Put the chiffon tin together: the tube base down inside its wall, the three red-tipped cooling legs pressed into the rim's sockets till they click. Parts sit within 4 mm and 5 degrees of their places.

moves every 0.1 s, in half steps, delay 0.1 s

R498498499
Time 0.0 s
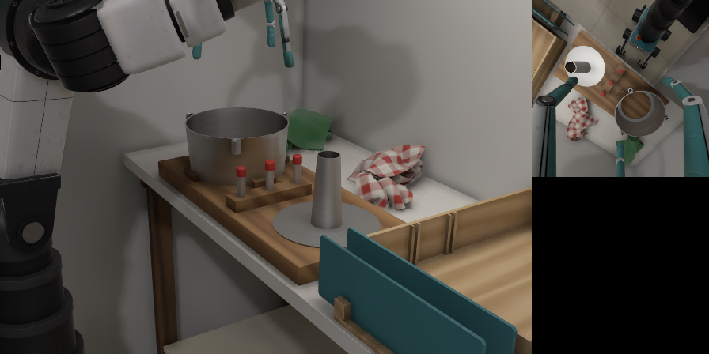C522 R494568563500600500437500577175t500404700i583548700m417548700e534510482

R506498491t500506500i495497500m505497500
R521498477t500512500i490494500m510494500
R543498454t500512500i490494500m510494500
R566498431t500511500i491495500m509495500
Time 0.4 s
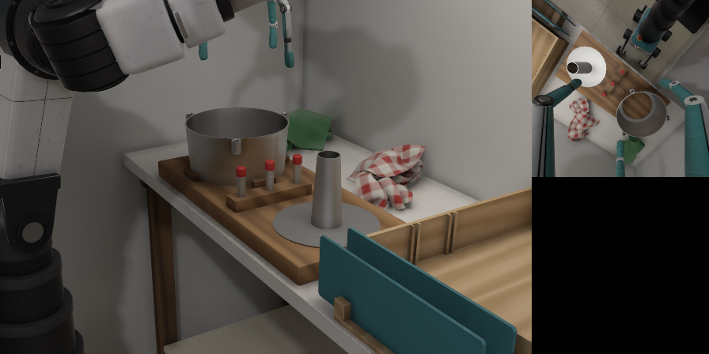C522 R496568561500600500437500577160t500414700i575543700m425543700e535510480

R583500413t500511500i490495500m510495500
R592504404t500511500i491495500m509495500e510532376
R592518404t500511500i491495500m509495500
R589534408t500511500i491494500m509494500
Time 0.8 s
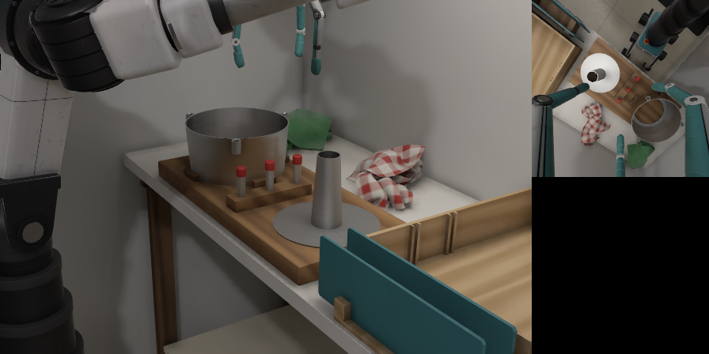C522 R510569547499600501437499577133t500428700i563537700m437537700e537515464

R578558419t500511500i491494500m509494500
R565580435499500498500t500511500i490494500m510494500
R546598452t500509500i490495500m510495500
R529606468t500510500i488493500m512493500
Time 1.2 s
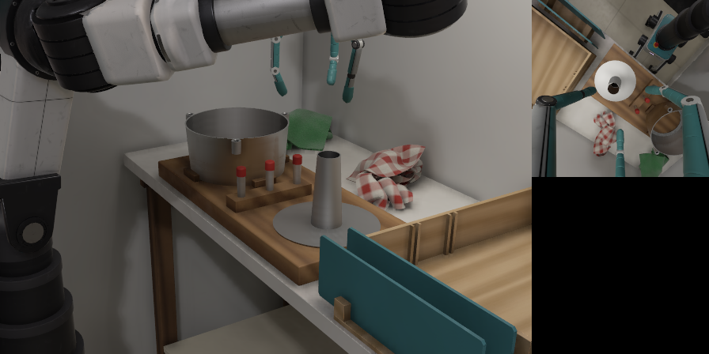C522 R523579534499600500436499577104t500443700i551529700m449529700e537523447

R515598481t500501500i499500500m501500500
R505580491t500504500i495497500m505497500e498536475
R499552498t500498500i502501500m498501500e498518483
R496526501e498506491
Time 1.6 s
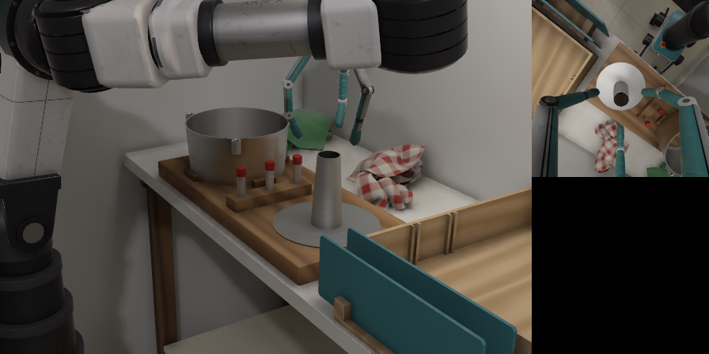C522 R526595530500600500437500577089t500449700i544525700m456525700e537532441

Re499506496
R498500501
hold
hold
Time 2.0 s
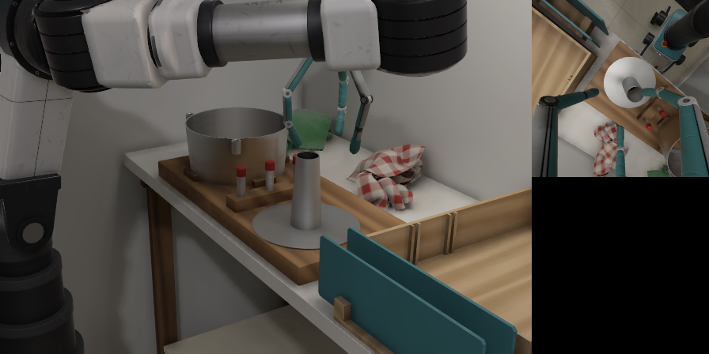C522 R526597530500600500437500577093t500447700i546526700m454526700e537533440

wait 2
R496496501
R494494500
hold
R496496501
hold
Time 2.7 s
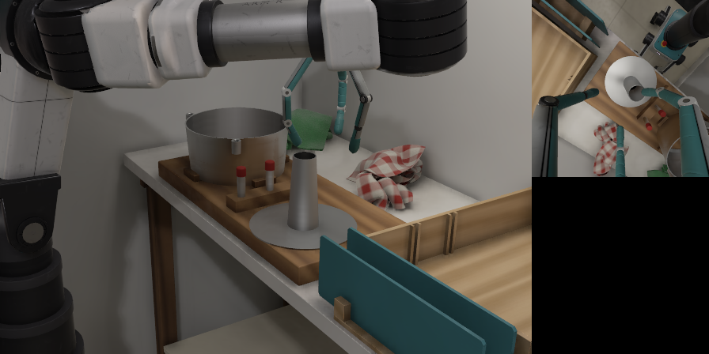C522 R526596530500600500437500577093t500447700i546526700m454526700e537533440

hold
R476502498
R455504496
R441506497
R443506497
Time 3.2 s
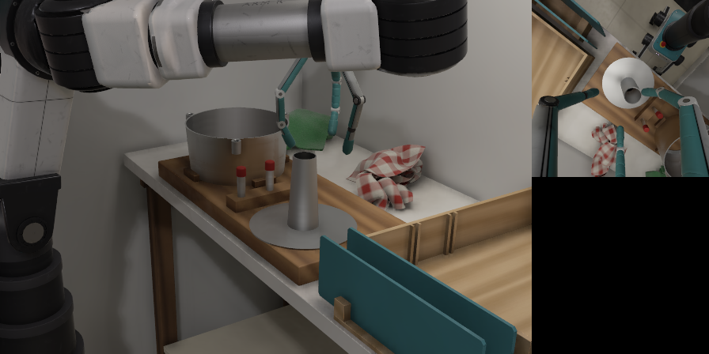C522 R522597530500600500437500577093t500447700i546526700m454526700e537533440

R459504499
hold
hold
hold
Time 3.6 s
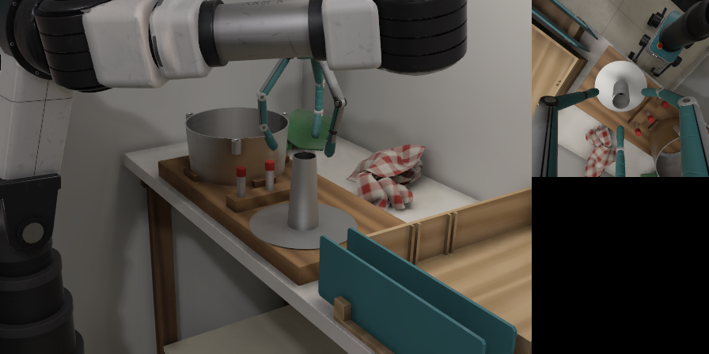C522 R516598530501600500437500577093t500447700i546526700m454526700e538533442

hold
R496508499t500505500i495497500m505497500
R496520499t500511500i491495500m509495500
R496536499t500512500i490494500m510494500
R498544501t500512500i490494500m510494500
R496546501t500512500i489494500m511494500
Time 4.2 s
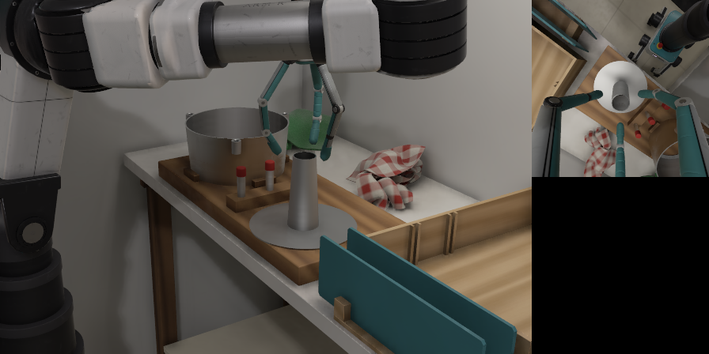C522 R516601530500600500437500577074t500457700i538522700m462522700e538534441

R498540501t500513500i489494500m511494500
R496530499t500513500i489494500m511494500
R498518499t500507500i494496500m506496500
Rt500510497i488493496m512493496
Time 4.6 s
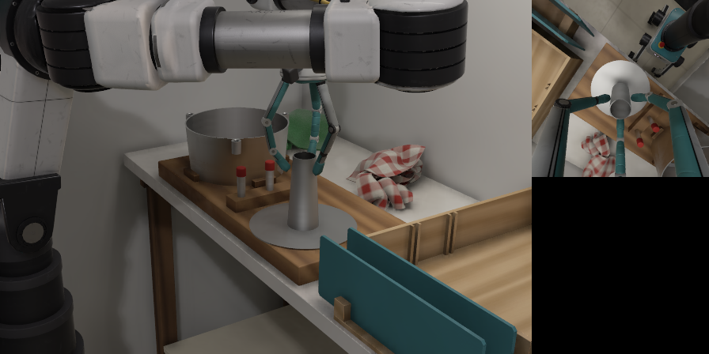C522 R516608530500600500437500577042t500474700i524514700m476514700e538538441

Rt500521492i474485489m527485489
Rt500533487i459477480m541476480
Rt500534486i457476478m543475478
R496498501t500533487
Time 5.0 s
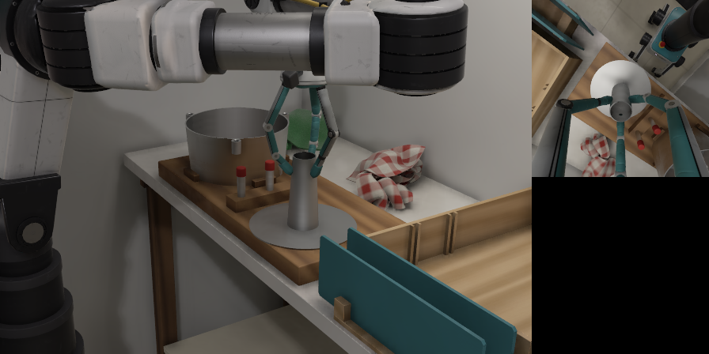C522 R516610530500600500437500577034t500478698i521512699m479513699e538539441

Ri458475479m542474479
hold
hold
R498482499e498486493
R498462499
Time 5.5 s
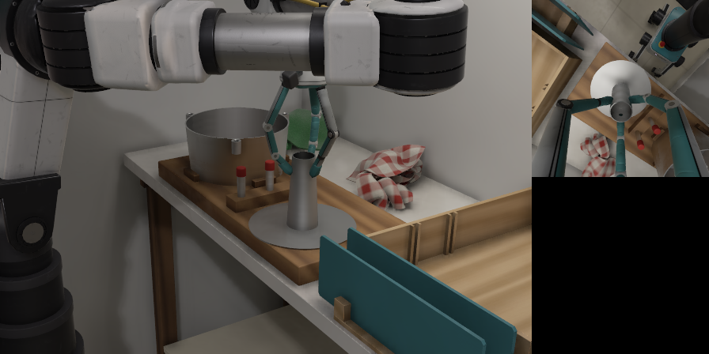C522 R516610530500600500437500577034t500478698i520512699m479513699e538539441

R498434499
R496410499
R496392501
R495382503
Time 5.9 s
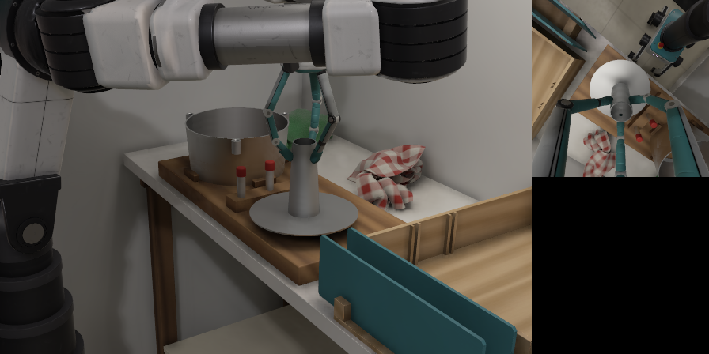C522 R516601529500600500437500577034t500478698i520513699m479513699e538534441

R489384520
R478396542e501444550
R464426573e506448585
R452458601e508458610
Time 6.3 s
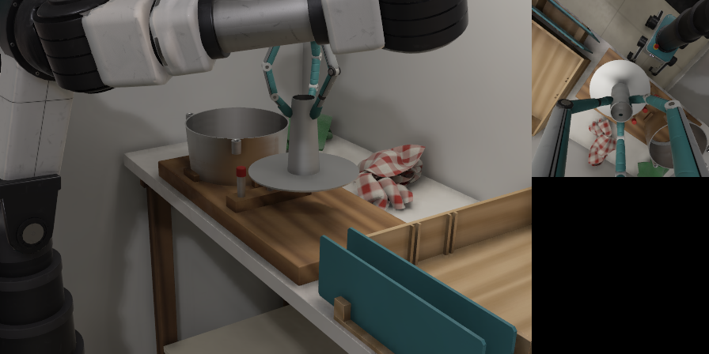C522 R515583532500600500437500577034t500478698i520513699m479513699e537526445

R444482617e506470626
R442494625e500478631
R442496625
R440496625
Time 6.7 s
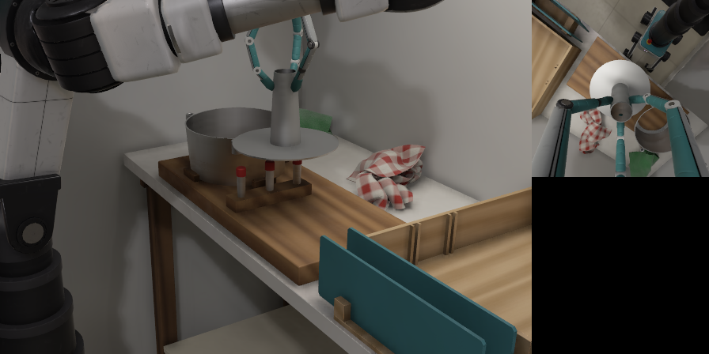C522 R507578549500600499437501577034t500479698i520513699m479513699e538519466

R440498625
R440498625t500531488i457475478m543474478
R440500625e465494623
R440498623e458492619
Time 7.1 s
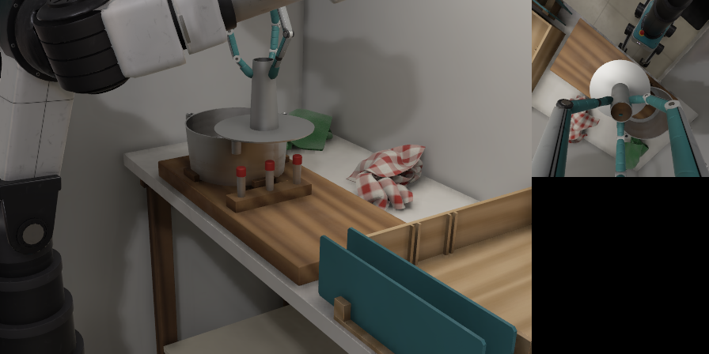C522 R498578570500600499437501577034t500478698i520513699m479513699e535517488

R443498619e453494614
R446502610e452498601
R459512584
R473516555
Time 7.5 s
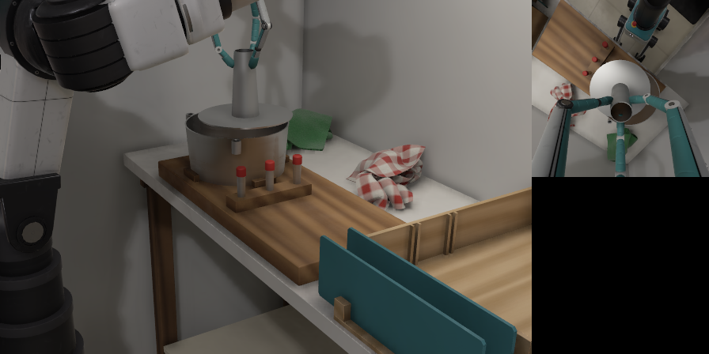C522 R489578590500600499437501577034t500478698i520513699m479513699e527515508

R485514525
hold
hold
hold
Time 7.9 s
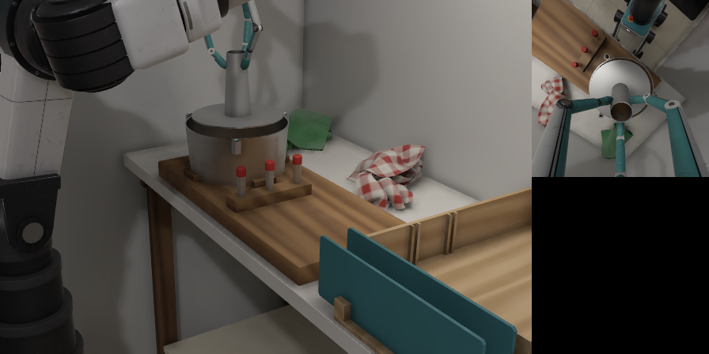C522 R486581597500600500437501577034t500478698i520513699m479513699e524516515

hold
R497514505
R494534507
R494562507
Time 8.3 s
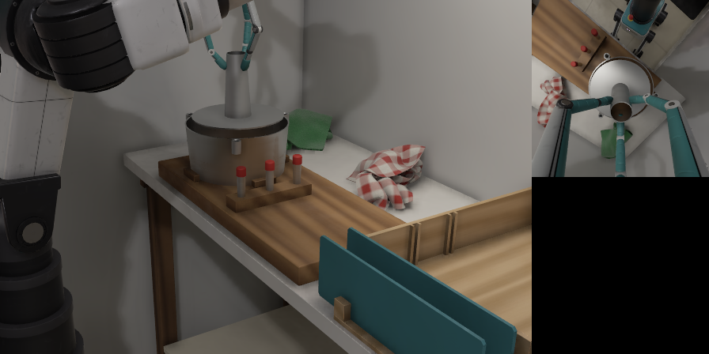C522 R486582598500600500437500577034t500478698i520513699m479513699e524517515

R495580503
R498594501e512550501
R498596499e510548503
R498586499
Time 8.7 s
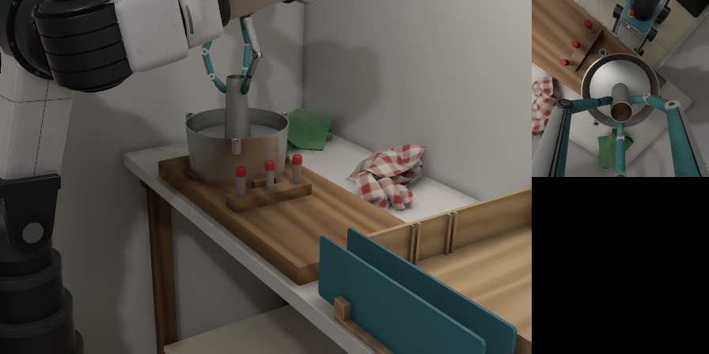C522 R485596598500600500436500577034t500478698i520513699m479513699e526523516

R498568499
R498550499
R499534498
R497520497
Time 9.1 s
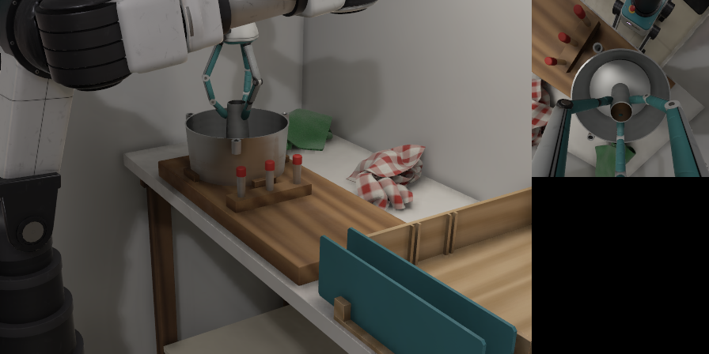C522 R486607598500600500437500577034t500478698i520513699m479513699e527529516

hold
hold
Rt500531489i458474478m544475477
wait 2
Rt500516495i478486491m524487491
Rt500500499i500500501m500500501
Rt500499500i501500500m499500500
Rt500499500i501501500m499501500
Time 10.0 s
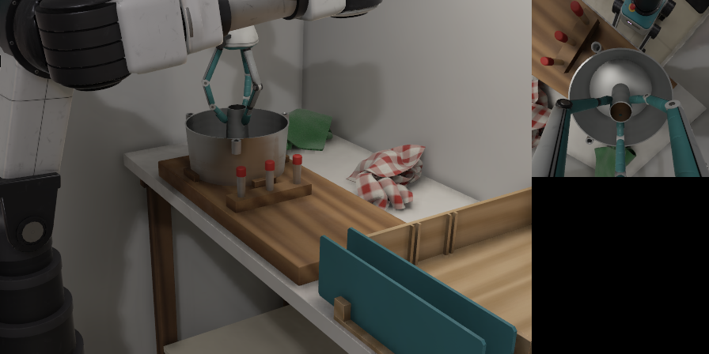C522 R485609598500600500437500577037t500476698i521513699m478513699e527531516

Rt500499500i501501499m499501499
Rt500498500i502501500m499501500
Rt500490501i508504500m493504500
Rt500487501i510505501m490505501
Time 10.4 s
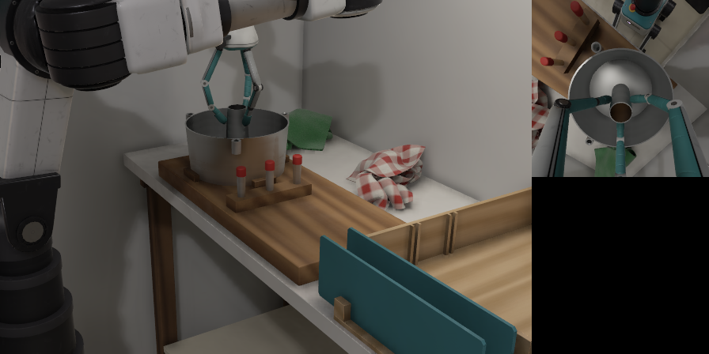C522 R485609598500600500437500577042t500474698i523515699m476515699e527531516

Rt500490501
Ri504502500m496502500
hold
Rt500499500i501500500
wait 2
R498488501
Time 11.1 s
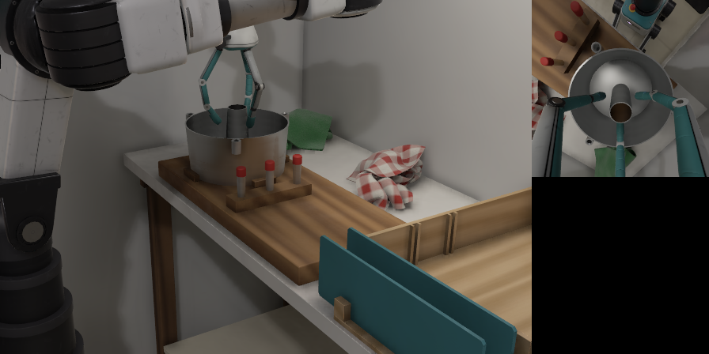C522 R485609598500600500437500577065t500461699i533519699m466519699e527531516

R498468501
R504446493
R516428477
R538434452e526466441
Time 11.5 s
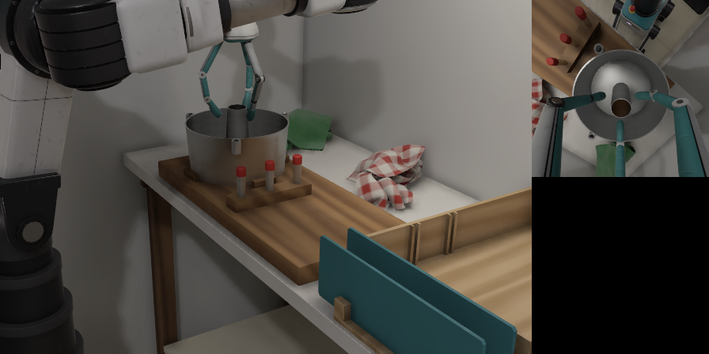C522 R486604598500600500436500577065t500461699i533519699m466519699e527529516

R561454425e540478413
R579478405e547492393
R588492395e549506379
R591502394e544512375
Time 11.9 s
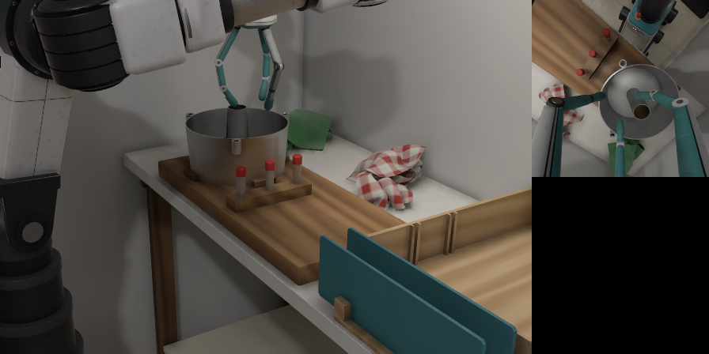C522 R496597586500600501437500577065t500461699i533519699m466519699e532525504

R588512397e534514381
R576534411
R558560431
R535576454
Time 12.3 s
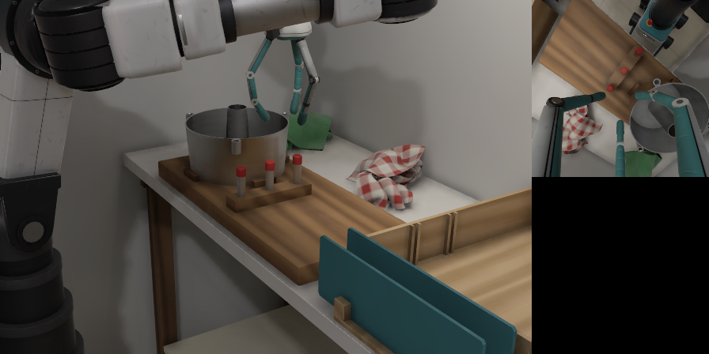C522 R511600569500600501437499577065t500461699i533519699m466519699e539527483

R517572476
R505552491
hold
hold
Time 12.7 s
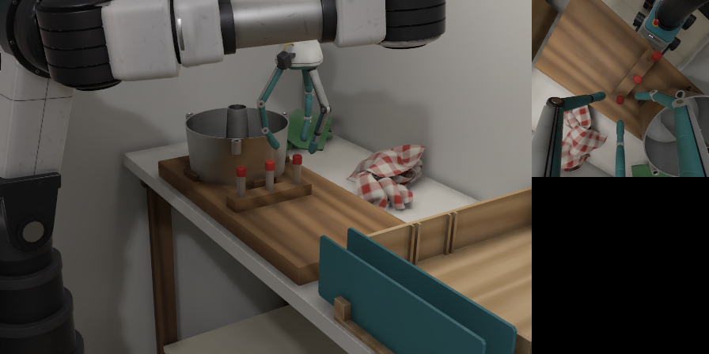C522 R514611565500600500436500577065t500461699i533519699m466519699e540534477

hold
hold
R498508499t500502500i498499500m502499500
R498520499t500508500i493496500m507496500
R496528499t500512500i490494500m510494500
